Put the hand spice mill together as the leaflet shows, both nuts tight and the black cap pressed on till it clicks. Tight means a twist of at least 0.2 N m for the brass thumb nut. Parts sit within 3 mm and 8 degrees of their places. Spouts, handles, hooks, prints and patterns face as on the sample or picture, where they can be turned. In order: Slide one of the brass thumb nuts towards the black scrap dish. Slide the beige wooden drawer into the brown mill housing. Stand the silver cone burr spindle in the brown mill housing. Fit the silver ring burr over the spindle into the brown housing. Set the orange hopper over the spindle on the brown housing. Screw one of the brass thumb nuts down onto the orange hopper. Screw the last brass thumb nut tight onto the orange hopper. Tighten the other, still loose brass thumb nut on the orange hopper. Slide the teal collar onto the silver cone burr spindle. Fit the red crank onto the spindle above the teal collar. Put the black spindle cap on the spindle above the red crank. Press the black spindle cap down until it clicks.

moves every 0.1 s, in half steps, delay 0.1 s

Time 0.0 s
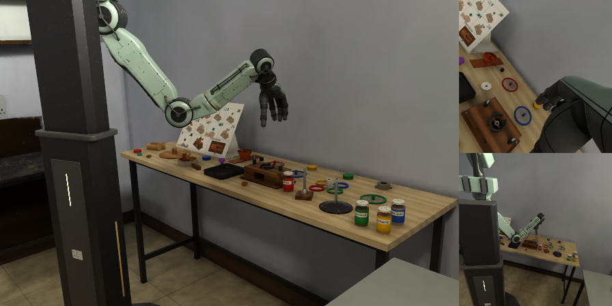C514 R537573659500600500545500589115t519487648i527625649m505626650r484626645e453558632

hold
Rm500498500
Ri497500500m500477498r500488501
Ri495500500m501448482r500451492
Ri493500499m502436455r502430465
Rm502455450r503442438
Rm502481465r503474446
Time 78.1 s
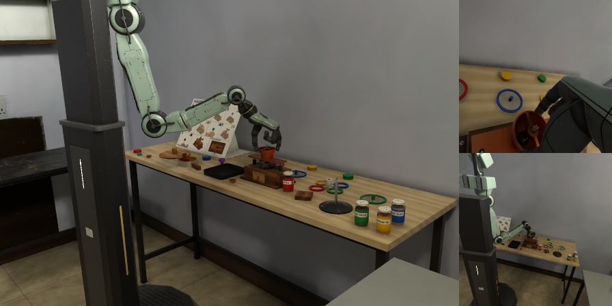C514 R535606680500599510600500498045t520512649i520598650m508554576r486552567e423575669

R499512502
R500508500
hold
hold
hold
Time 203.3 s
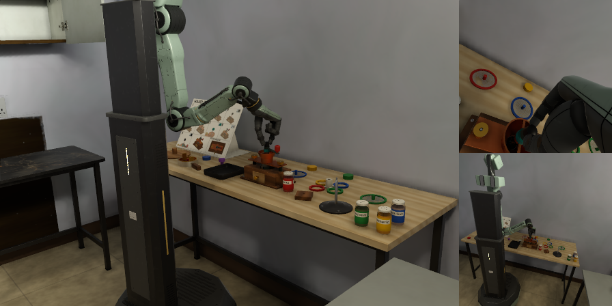C514 R535599680500600500589500546007t520537648i522573650m508554576r487552567e443576702

R498496499501520498500
hold
hold
R500498500500494500500
R500496500500488500500
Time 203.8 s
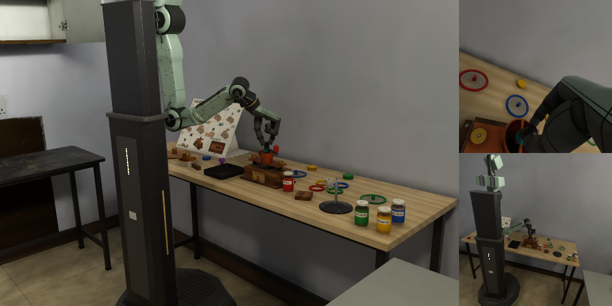C514 R535599680500600501594499534007t519537648i522572650m508554576r487552567e440576704

R500496500500490500500
hold
hold
R500500500t502508498i501492498
R500504500t500503499i500497499
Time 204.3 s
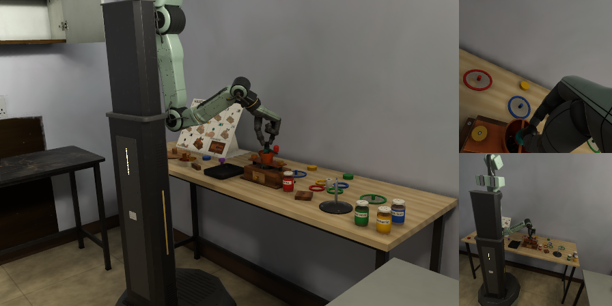C514 R535599680500600501592499539007t520537648i522572650m508554576r487552567e441576703

Rt499500500i500501500
R500498500499500502500t500499500
R500482500t500499500i500501500
R499460497t500499500i500501500
R505442484t500497500i500504500m500500501r500499501
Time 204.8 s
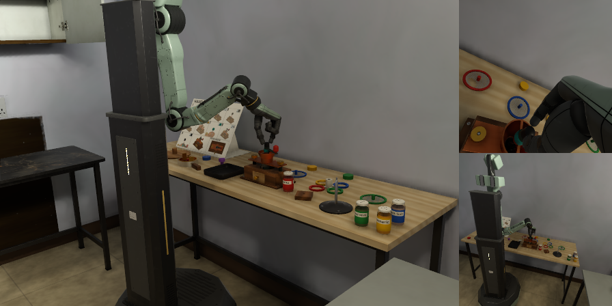C514 R535596680500600500592500539009t520536649i522574650m508554576r487552567e442576703

R514434466t500494500i499507500m500499506r500498506
R521440452t500491500i498510499m500499505r500497508
R524450447t500489500i498511499m500498509r500497508
R519462455t500490500i499510500m500499507r500499506
R512472470t500495500m500500507r500500504
